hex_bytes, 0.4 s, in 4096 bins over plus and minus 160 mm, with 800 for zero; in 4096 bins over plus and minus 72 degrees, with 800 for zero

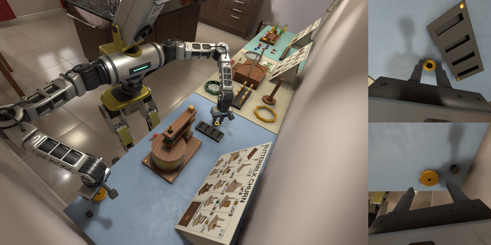R -259 736 263, -19 98 7, -33 0 -95, 80. L 291 775 709, 0 100 0, -98 0 -19, 30. Base. Camera 1581, 9 74 66, 99 -12 0

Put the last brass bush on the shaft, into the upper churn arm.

80080080080080080045A7FF7FD75F8007FC7FFD46800800800
